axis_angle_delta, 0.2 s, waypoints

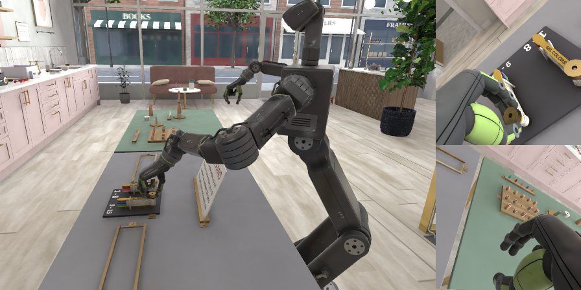R 437 -372 267, 1 0 -100, 98 20 1, 33, tips 15 23 124, 24 70 126, 6 71 125, -10 40 66, -22 39 60. L 470 386 62, 0 1 -100, -91 -43 0, 16, tips 16 -31 124, 24 -64 125, 6 -62 125, -9 -40 59, -21 -39 53. Base. Camera -78 1172 561, 34 -88 -32, -93 -37 2

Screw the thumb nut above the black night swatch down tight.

right position: 0.0 0.0 0.0; thumb: 0.0 -0.1 0.0; index: 0.0 0.0 0.0; middle: 0.0 -0.1 0.0; ring: 0.0 0.0 0.0; little: 0.0 0.0 0.0
left position: 0.0 0.0 -0.1; rotation: -0.03 0.01 -1.00 22.5; gripper: 0.2; thumb: 0.1 -1.8 -0.6; index: -0.2 1.0 -0.3; middle: 0.0 0.9 -0.3; ring: 0.0 -0.1 -0.1; little: 0.0 -0.1 -0.1
base: 0.0 0.0 0.0
